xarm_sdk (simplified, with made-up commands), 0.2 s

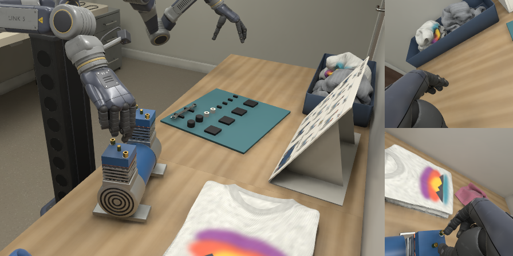R 457 -487 1018, 0 -1 -100, 94 -33 0, 7, tips 15 31 124, 16 62 125, 6 44 74, -10 40 66, -21 39 60. L 374 447 975, 0 0 -100, -97 -26 0, 96, tips 15 12 123, 21 -106 124, 4 -106 125, -13 -107 122, -28 -104 102. Base. Camera 857 -1070 1425, -33 81 -49, 91 40 5
right.set_servo_cartesian([457.5, -486.8, 1018.3, 179.9, 0.4, 70.6])
right.set_gripper_position(58)
right.move_thumb(14.8, 31.4, 123.9)
right.move_index(15.6, 62.3, 125.3)
right.move_middle(5.8, 43.7, 74.4)
right.move_ring(-9.7, 40.0, 65.7)
right.move_little(-21.1, 39.2, 59.5)
left.set_servo_cartesian([373.9, 446.9, 974.7, -179.9, 0.0, -75.0])
left.set_gripper_position(850)
left.move_thumb(15.1, 12.0, 123.1)
left.move_index(21.1, -105.7, 124.2)
left.move_middle(4.0, -106.2, 125.3)
left.move_ring(-12.5, -106.9, 121.5)
left.move_little(-28.1, -104.4, 102.2)
base.move(0.0, 0.0, 0.0)

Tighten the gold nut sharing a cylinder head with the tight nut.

right.set_servo_cartesian([453.6, -484.6, 1019.3, 180.0, 0.4, 79.6])
right.set_gripper_position(53)
right.move_thumb(14.5, 31.6, 123.9)
right.move_index(15.4, 62.1, 125.2)
right.move_middle(6.2, 43.3, 74.1)
right.move_ring(-9.7, 40.0, 65.5)
right.move_little(-21.7, 39.2, 58.9)
left.set_servo_cartesian([373.9, 447.0, 974.6, -179.9, -0.1, -75.0])
base.move(-0.1, 0.1, 0.0)
